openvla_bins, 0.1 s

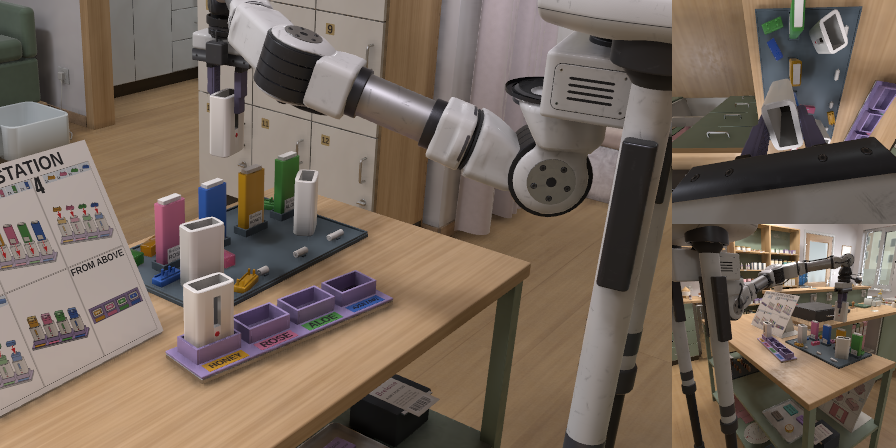R -187 -207 1620, -5 92 39, 91 21 -37, 37. Base. Camera 702, 5 -92 -39

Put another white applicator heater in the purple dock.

138 136 115 128 132 130 64 128 128 128
